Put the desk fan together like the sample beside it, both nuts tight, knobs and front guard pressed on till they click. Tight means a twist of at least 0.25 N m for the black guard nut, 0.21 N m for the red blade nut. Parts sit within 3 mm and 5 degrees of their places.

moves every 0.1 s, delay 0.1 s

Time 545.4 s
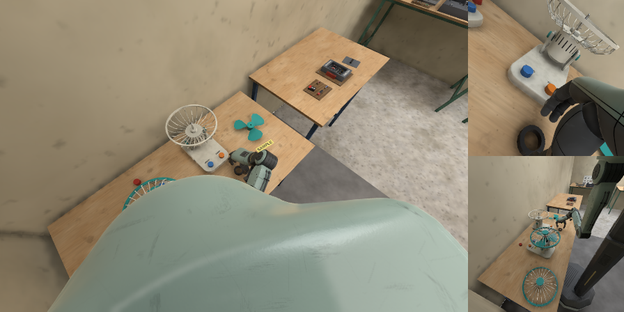C563 R506716345500600500431500572063t520515649i530597650m508597650r487548580e494664249

R499517501
R499515501
R500513500
R500509500
R500504500
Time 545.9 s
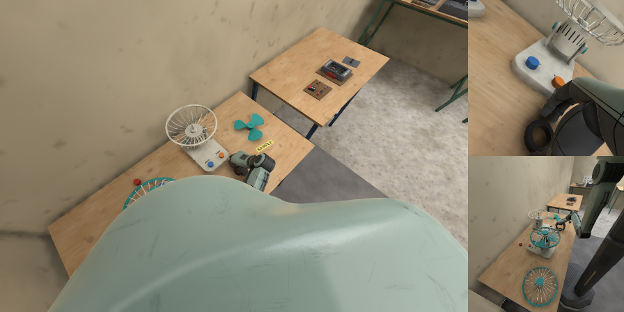C563 R505724345500600500431500572063t520515649i530597650m508597650r487548580e494664249

R500501500
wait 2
Rt500504500i500497500m500497500
Rt500507500i500493500m500493500
Rt500511500i500490500m500490500
Rt500511500i500489500m500489500
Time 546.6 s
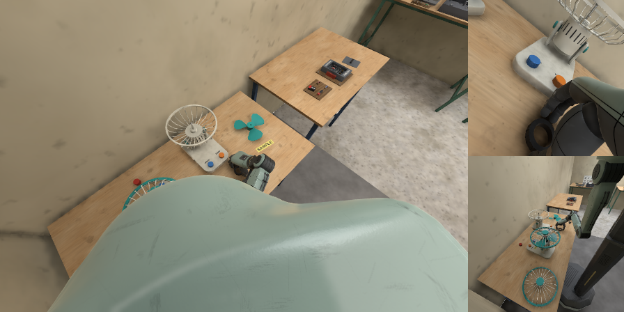C563 R505725345500600500431500572057t520518649i530594650m508594650r487548580e494664249

Rt500503500i500498500m500499500r500500499
Rt501510498i500497499m500498499r500500497
Rt501518496i499494498m499495497r500500496
Rt501518496i499492498m499493497r500500496
Rt501519496i499488498m500490497r500500496
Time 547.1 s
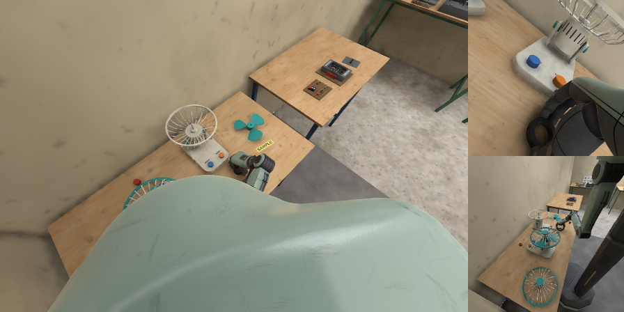C563 R505725345500600500431500572047t520524648i531590650m508590649r487548577e494664249

Rm500490498r500500497
Rr500500497
Rr500501497
hold
R500494500r500501497
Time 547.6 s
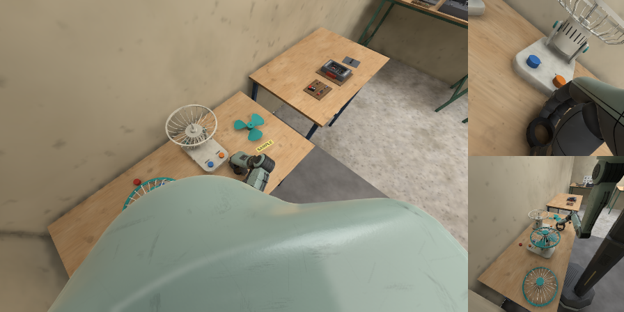C563 R505725345500600500431500572046t520524648i531589650m508589649r487549572e494664249

R500483500
R498470502502498500500r500501497
R494459504505497499500
R490453506508496499500
R487452508510494499500r499502499
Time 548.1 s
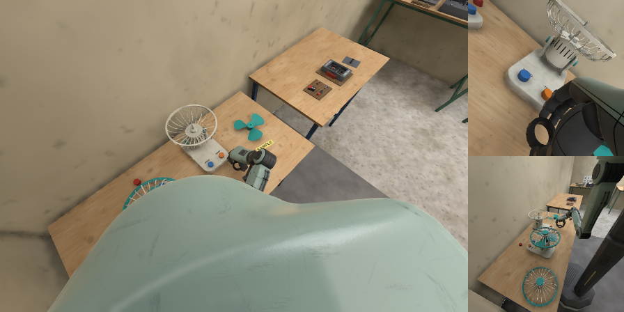C563 R503710347501600506429497570046t520524648i531589650m508589649r487550568e494664248

R485453511511493499500
R483454513511493499500
R480456515509492500500
R478458517506490500500
R476460519504489500500
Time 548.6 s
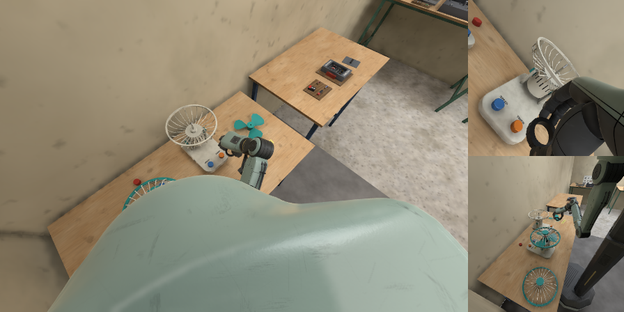C563 R494684355501597525419486558046t520524648i531589650m508589649r486552567e494664251

R473463521502489500500
R470467523501489500500
R467472525500488500500
R463477527497488499500
R460483528493489499500
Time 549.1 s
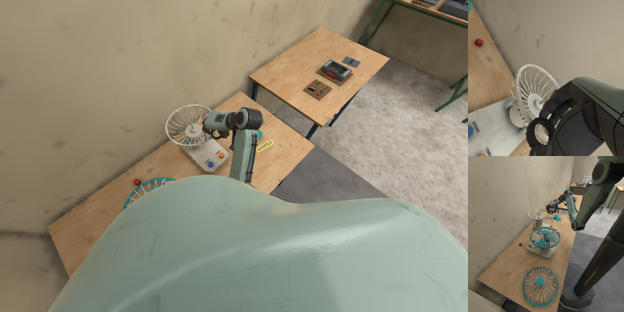C563 R477666368497596526409487538046t520524648i531589650m508589649r486552567e497661272

R458488529491490498500
R457493529489490497500
R456498528488491498500
R457503527490492498500
R466509522493493498500
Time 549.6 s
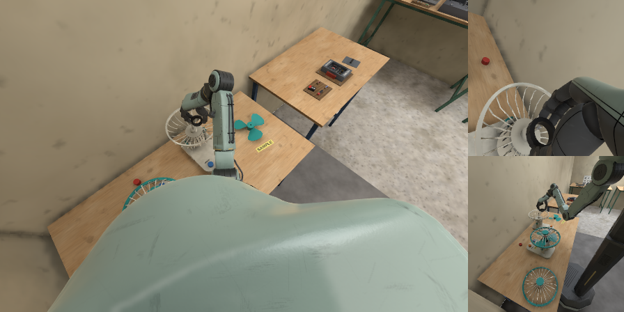C563 R454662383498600506402497522046t520524648i531589650m508589649r486552567e491648300

R479515513496496499500
R491514505499498500500
R499507501
hold
hold
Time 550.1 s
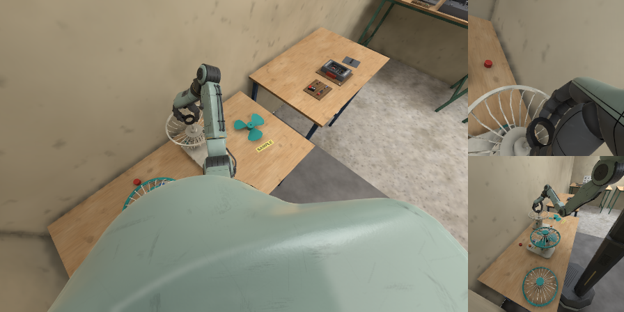C563 R446667388500600500401500515046t520524648i531589650m508589649r486552567e485642309

hold
R501509500
R502519500
R502525500
R501526500
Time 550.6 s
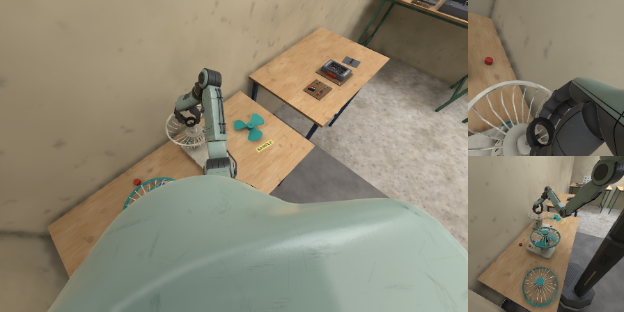C563 R446672388500600500401500516046t520524648i531589650m508589649r486552567e486643308

R500524499
R500519499
R500513500
R500509500
R500506500
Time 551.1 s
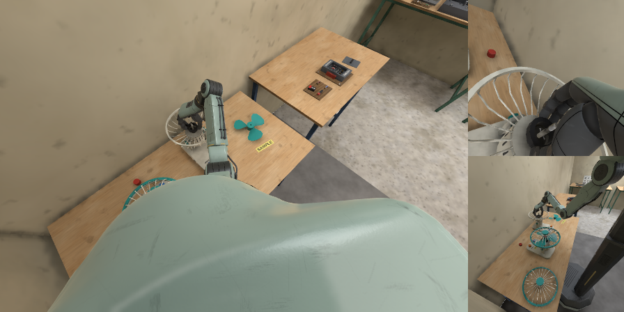C563 R446683388500600500401500516046t520524648i531589650m508589649r486552567e486645305

R500505500
R500503500
hold
hold
R500501500500501500500
R500500500500504500500
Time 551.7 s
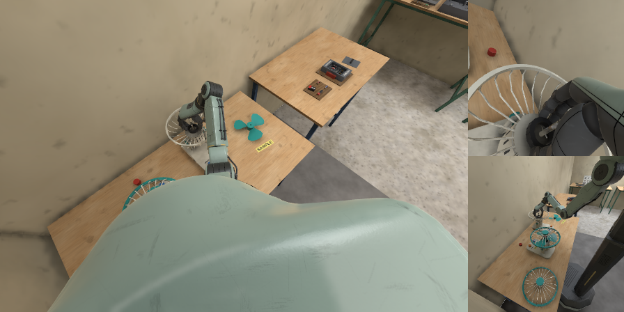C563 R446685388500600500401500516046t520523648i531589650m508588649r486552567e486645305

R500500500500510500500
R500500500500516500500
R500501499500525500500
R500501499500533500500
R500501499500536500500
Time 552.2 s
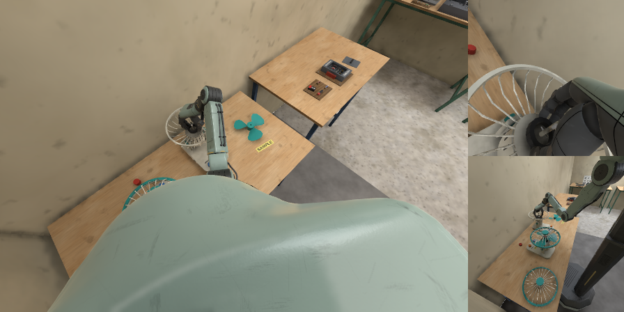C563 R446685387500600500409500540046t520523648i531589650m508588649r486552567e486650297

R500501500500536499500
R499501500500536499500
R499501499500535500500
R500501499500534500500
R500501500500535499500
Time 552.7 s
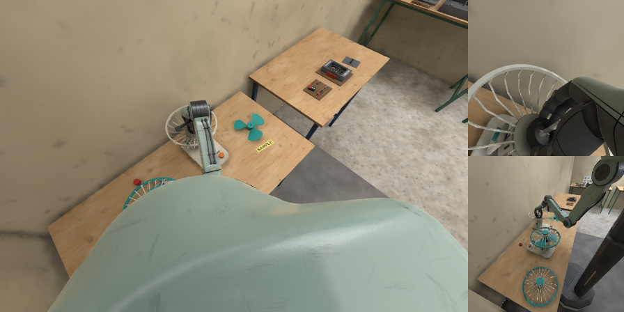C563 R446685387499600500455500589046t519523648i531588650m508588649r486552567e483656284

R499501500500535499500
R499501499500534499500
R499501500500535499500
R499501500500536500500
R499501500499536500500
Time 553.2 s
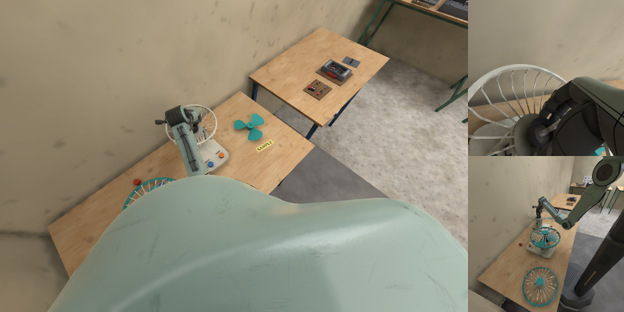C563 R446685387500600501520500598046t519523648i531588650m508588649r486552567e477656282

R499501500499536499500
R499501500499537499500
R499501500499536500500
R499500500499525500500
R499500500499510499500
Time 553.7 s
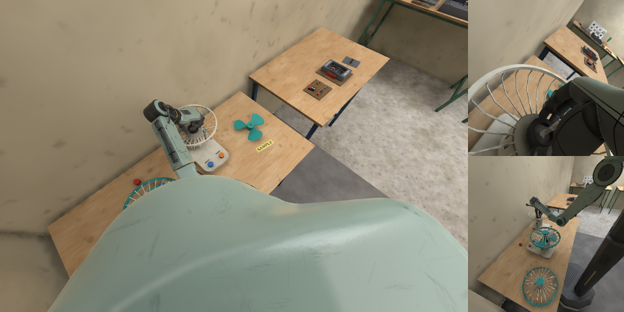C563 R446685387500600501578500563046t519523648i531588650m508588649r486552567e466649292

hold
hold
R500499500t502513498i498493499m501494499
R500498500t500503500i500498500m500499500
R499498500500499500500t500499500i500501500m500501500
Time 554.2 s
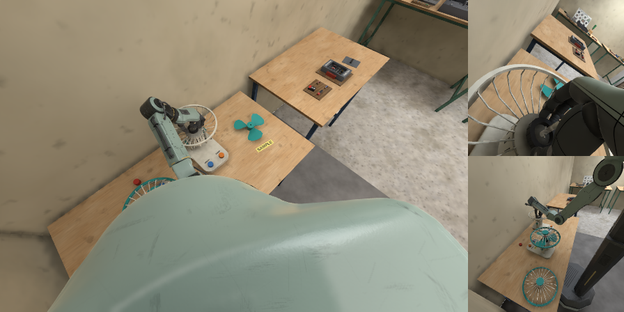C563 R446685387501600500583499556046t519523648i531589650m508589649r486552567e464648294

R499498499500498501500
R500498499500495501500t500499500i500501500m500501500
R500499500500490500500
R500500500500478500500t500496500i500503500m500503500
R500501499500468500500m500504500
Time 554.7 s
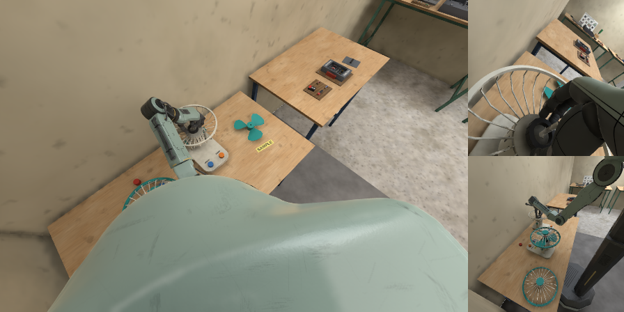C563 R446684387500600500578500563051t519521649i531591650m508591650r486552567e466649292

R501500499500463500500m500504499
R501500500500462500500i500502500m500501500r500499503
R501500500500463501500r501497507
R501501500500464501500t501500500r501497508
R501500500501465501500i499500500r500498508
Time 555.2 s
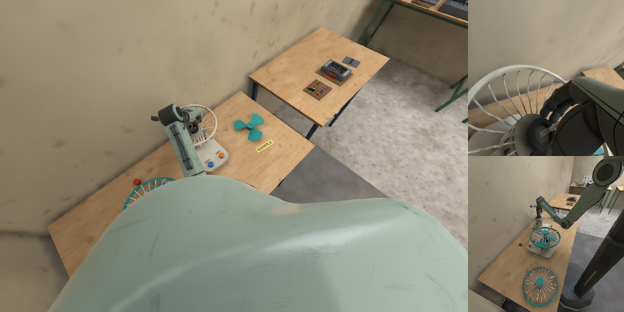C563 R446684387501600499521501598058t519518648i531595650m508595650r486551570e476656283

R501500500501466501500r500499506
R501500500500466501500
R501501500499466500500
R501501501500466500500r500500501
R500500501500465501500
